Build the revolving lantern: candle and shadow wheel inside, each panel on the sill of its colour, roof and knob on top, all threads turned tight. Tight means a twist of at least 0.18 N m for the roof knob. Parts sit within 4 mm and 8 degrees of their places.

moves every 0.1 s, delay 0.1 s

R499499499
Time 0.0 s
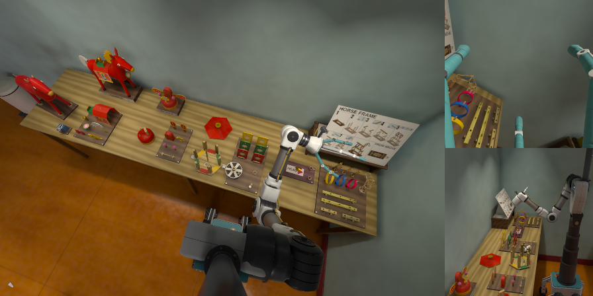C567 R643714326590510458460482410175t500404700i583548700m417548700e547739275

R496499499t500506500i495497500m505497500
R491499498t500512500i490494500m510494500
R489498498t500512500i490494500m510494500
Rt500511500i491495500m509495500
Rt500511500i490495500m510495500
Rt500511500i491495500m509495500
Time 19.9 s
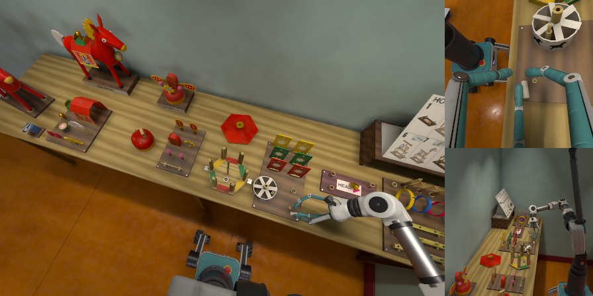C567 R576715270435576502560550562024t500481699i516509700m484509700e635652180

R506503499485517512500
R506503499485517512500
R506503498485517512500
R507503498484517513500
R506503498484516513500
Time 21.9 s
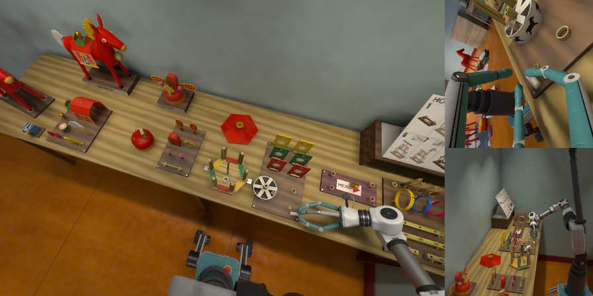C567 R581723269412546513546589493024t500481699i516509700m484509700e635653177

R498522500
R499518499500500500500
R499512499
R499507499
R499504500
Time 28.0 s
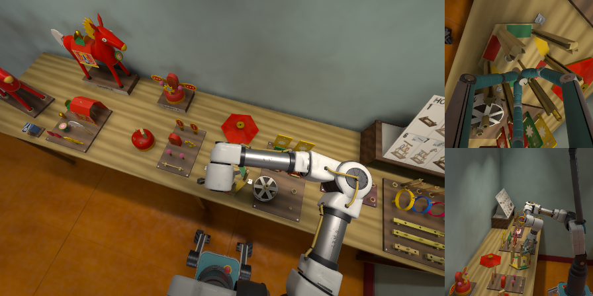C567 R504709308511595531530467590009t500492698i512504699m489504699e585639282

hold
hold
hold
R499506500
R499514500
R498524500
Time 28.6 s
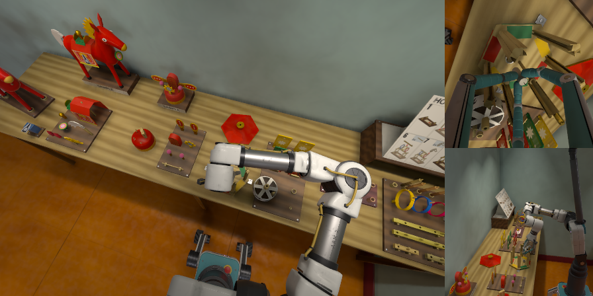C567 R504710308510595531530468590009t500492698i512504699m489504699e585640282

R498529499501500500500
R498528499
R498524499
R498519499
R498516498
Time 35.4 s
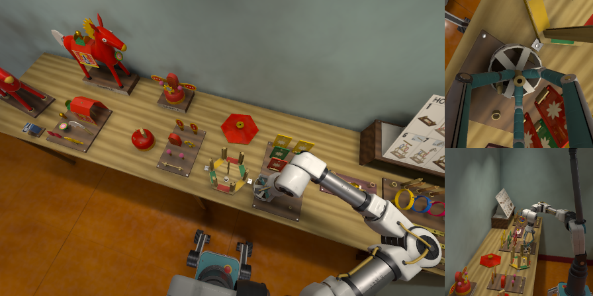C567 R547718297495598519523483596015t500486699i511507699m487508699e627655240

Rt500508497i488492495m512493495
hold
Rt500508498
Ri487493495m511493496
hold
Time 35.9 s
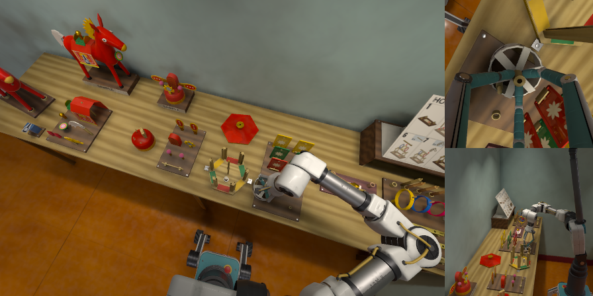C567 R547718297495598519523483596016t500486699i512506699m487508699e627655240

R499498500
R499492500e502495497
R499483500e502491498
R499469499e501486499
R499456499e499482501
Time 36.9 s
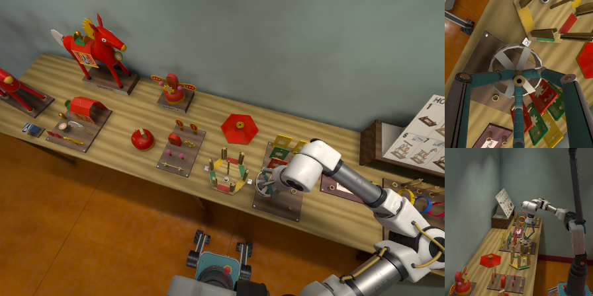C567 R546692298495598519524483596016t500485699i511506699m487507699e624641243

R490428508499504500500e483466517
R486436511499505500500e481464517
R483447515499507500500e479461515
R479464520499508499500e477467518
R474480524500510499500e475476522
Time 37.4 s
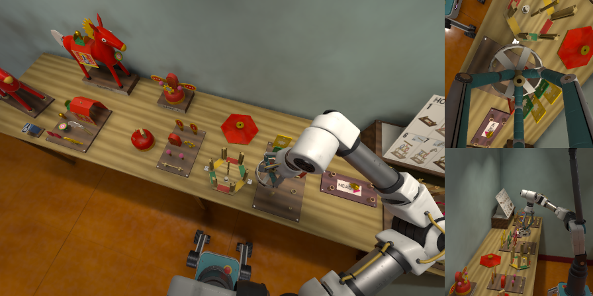C567 R542667302495598517530485594016t500485699i511506699m487507699e616626250

R465495529499514499500e470485530
R455503533499518500500e461487537
R442508528499521500500e453487541
R434511521499522500500
R432515512499521500500
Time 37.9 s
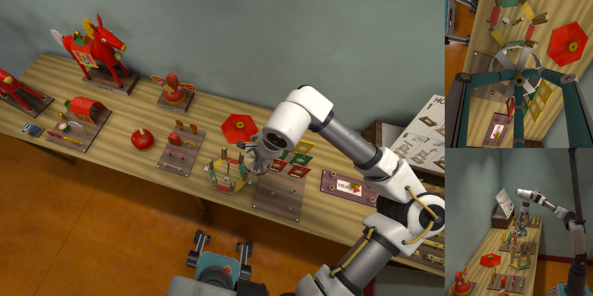C567 R527666313500599516550486586016t500485699i511506699m487507699e600619265

R437520506499519500500
R451526502499514500500
R466529499500510500500
R480527499500506500500
R489521499
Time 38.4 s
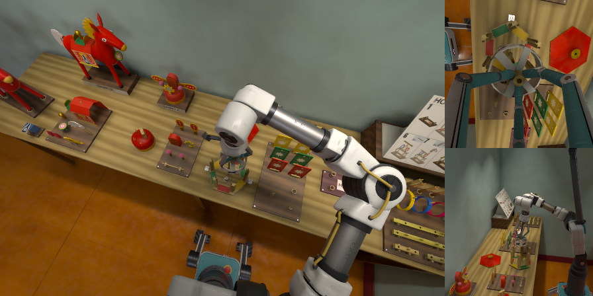C567 R508675316504599514567487573016t500485699i511506699m487507699e586619275

R495513499
hold
hold
hold
hold
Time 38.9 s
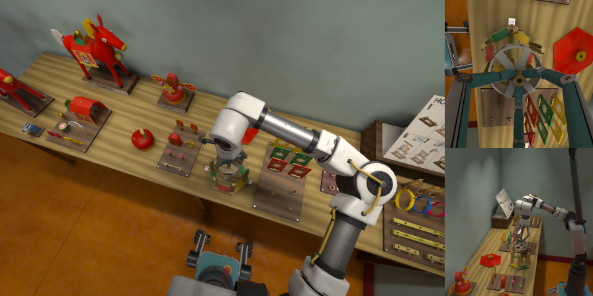C567 R506679316504599514568487572016t500485699i511506699m487507699e586621276

R499503499
R500507499
R500511499501500500500
R500512499
R499515499
R498518499e504509501
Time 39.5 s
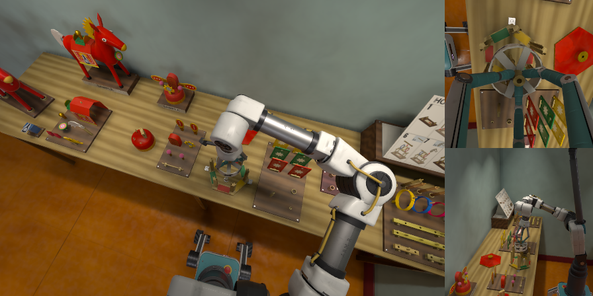C567 R506683316504599514568487572016t500485699i511506699m487507699e587623276

R498526499e504512502
R499534499e506516502
R499539499
R499539500
R499533499
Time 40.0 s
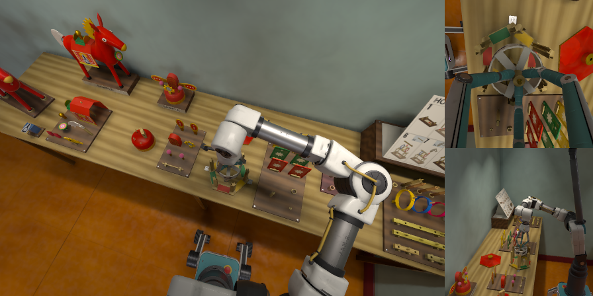C567 R506695316504599515568487572016t500485699i511506699m487507699e588629278

R499526499
R499519499
R499514499
hold
hold
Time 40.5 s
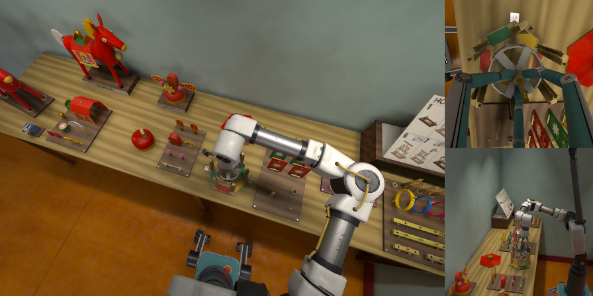C567 R506705316504599515568487572016t500485699i511506699m487507699e588633279

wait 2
Rt500507498i491495497m509494497
Rt500502499i497498499m503498499
Rt500499500i501500500m499500500
Rt500499500i501501500m499501500
Rt500498500i501501500m498501500
Rt500498500i502501500m498501500
Rt500494500i506503500m495503500
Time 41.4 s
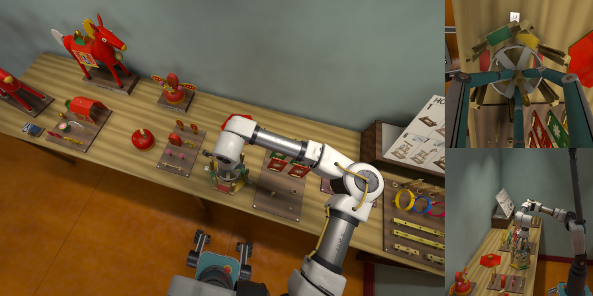C567 R506705316504599515568487572021t500483699i514508700m484509699e588633279

Ri506504500m496502500
hold
Rm499501500
hold
R499493499
R499484499
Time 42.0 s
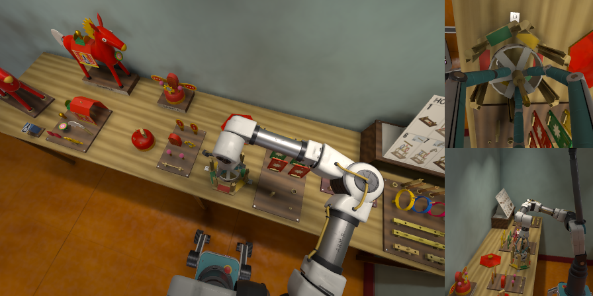C567 R506705316504599515568487572032t500478699i520511700m480511699e588633279

R499471499
R499459500
R500448500500500501500
R504442500499501501500t500502500i497498500m502499500
R514445501499503504500t500501500i497498499m503498499
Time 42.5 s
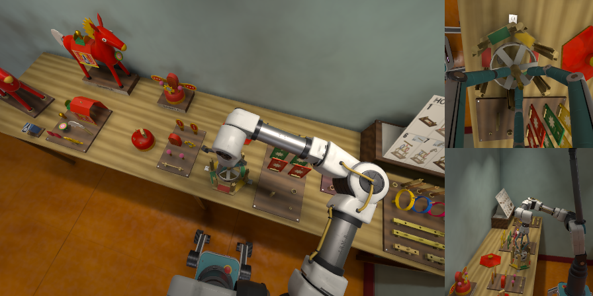C567 R506692316503599515568487572032t500478699i520511700m480512699e588626277

R526454502499505506500t500506498i491495497m508495497e526489480
R543469505498507510500t500503500i498499500m503499500e544503471
R557483507498510514500t500503499i495497499m504498499e557515462
R567495509497511517500t500498502i503502502m498501502
R573504509497513518500t500501500i498499500m502499500
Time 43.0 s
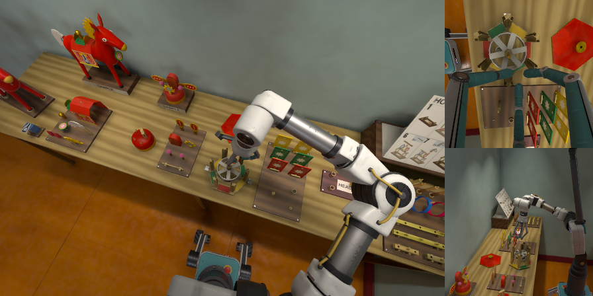C567 R518678317494599513574495567021t500482699i514508699m486509698e599625269

R575509509497513518500t500506499i493496498m508495498
R575511509497513518500t500501500i502501500m499501500
R574511509497513518500t500498501m496502501
R575512509497513518500
R575512509498513518500e531529451
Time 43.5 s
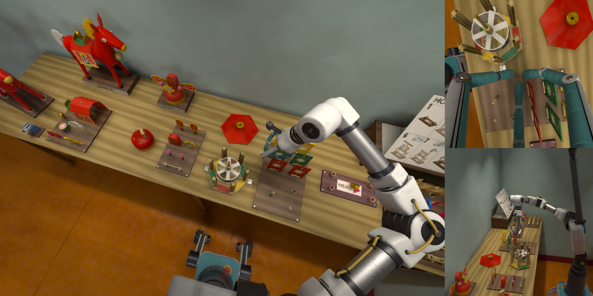C567 R544681321472595512583518553019t500483699i514508699m486508699e621639249

R575513509497513518500e525525455
R575512508498514518500e520522460
R574513508497514518500e515521466
R569515507498513516500e512519471
R560518506498511514500
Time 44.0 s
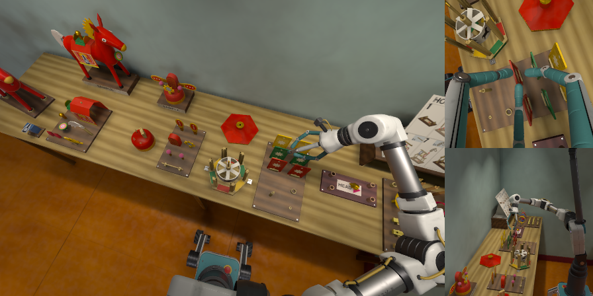C567 R575686326449585516583543535023t500482700i516509699m484509699e631651230

R544522505499508510500
R529525503499505507500
R514523501
R506519500
R501512500
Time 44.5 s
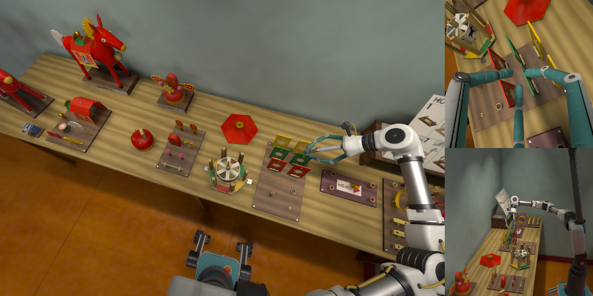C567 R589694327440578519580554527023t500482700i516509699m484509699e632655225

hold
hold
hold
hold
hold
R498504498
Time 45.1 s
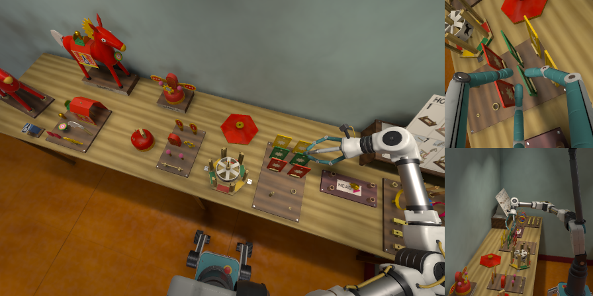C567 R590697327440578519580554527023t500482700i516509699m484509699e632656225

R498510498
R498517498
R498521499
R498519499
R498515499
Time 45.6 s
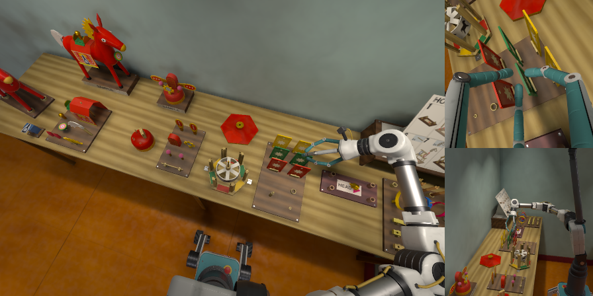C567 R589702327441578519580554527023t500482700i516509699m484509699e633658224

R499509499
hold
hold
Rt500503500i499499500m502499500
Rt500505500i497498500m504498500
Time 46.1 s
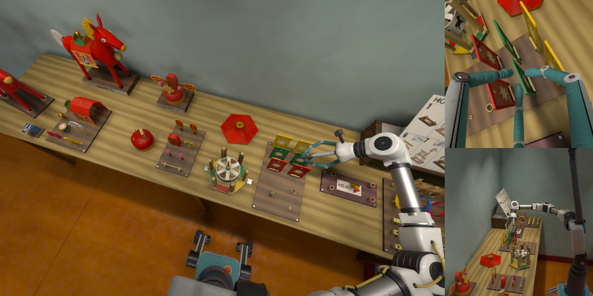C567 R589706327440578519580554527023t500482700i516509699m484509699e633659224

Rt500505500
Rt500505500i497498500m503498500
Rt500505500i497498500m503498500
Rt500505500i497498500m503498500
Rt500505500i496498500m503498500
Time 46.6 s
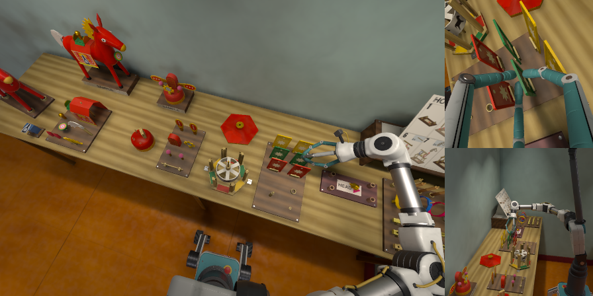C567 R590706327441578519580554527010t500491700i511506699m490506699e633659224

Rt500505500m503498500
Rt500501500i500501500m503498500
Ri501500500m504498500
hold
Rm504498500
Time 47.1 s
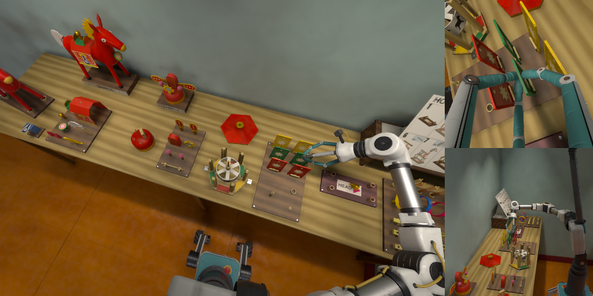C567 R590706327440578519580554527004t500493700i511506700m494503699e633659224

Rt500504498i495498498m504498498
Rt500511496i487493495m512493495
Rt500517493i479488491m520489490
Rt500518493i478488490m521488489
Ri479488490
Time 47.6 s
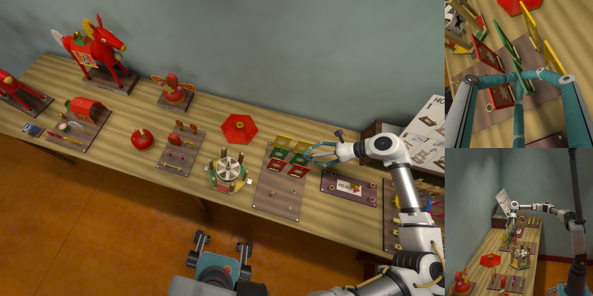C567 R590706327441578519580554527000t500496699i509505699m496503699e633659224

hold
hold
R498491499
R498484499
R498473499
R497466499500501500500
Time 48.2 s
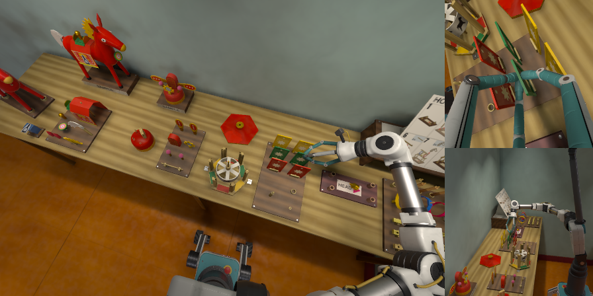C567 R589703327440578519580554527000t500496699i508505699m496503699e633659224

R494454498500502500500
R488445495500503500500e500481502
R478439491500506499500
R467438487499509499500
R455445483499512499500
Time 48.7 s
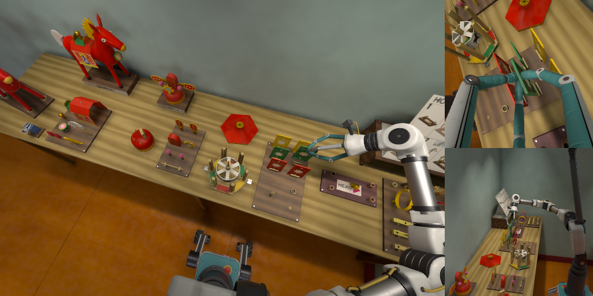C567 R584682326442578523581554522000t500496699i508505699m496503699e633651224

R446452480499515499500
R438462477498517499500
R433470475498519499500
R429476475498520499500e499484499
R427479476498520499500e497479505
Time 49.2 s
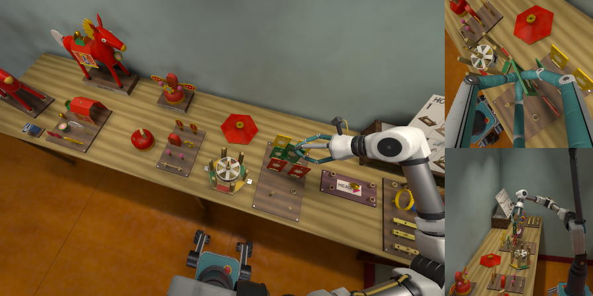C567 R564669319449580532585552504000t500496699i508505699m496503699e633646221

R426480478499520499500e492476517
R426481481498520499500e488473527
R425481485498521499500e481467538
R424481488498521499500e473460546
R424481490499521499500e464454551
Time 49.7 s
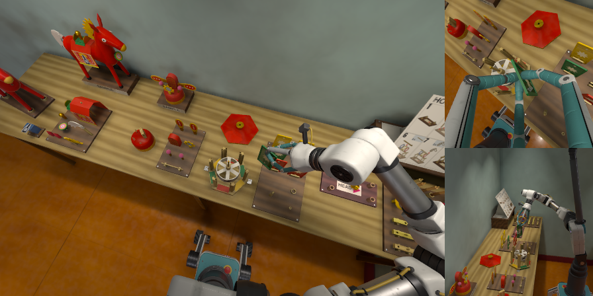C567 R534661312463582543583550477000t500496699i508505699m496503699e627632233

R423481493499521499500e455449553
R423482496499521499500e445445553
R423484498498521499500
R424490500498520499500
R426499501499520499500
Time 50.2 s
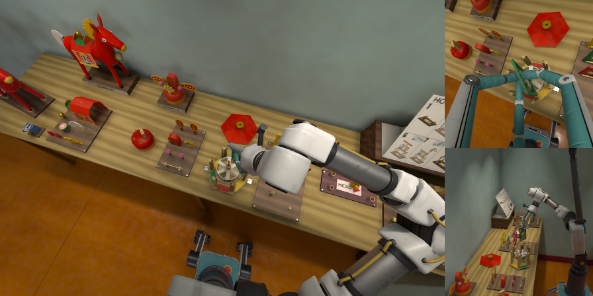C567 R505655312478584550575547453000t500496699i508505699m496503699e605611255

R434512501499517499500
R446524500500515499500
R462534499500510500500e458492522
R476536500500507500500
R487531499
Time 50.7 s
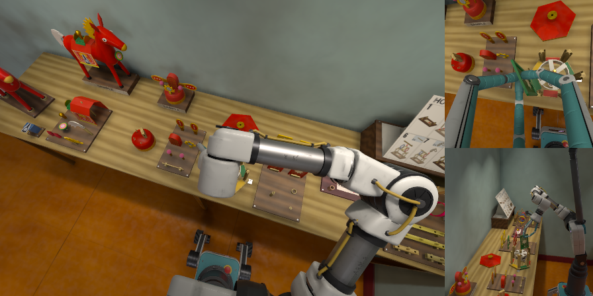C567 R487664313489585552565546440000t500496699i508505699m496503699e584601267

R494524499
R497514499
hold
hold
hold
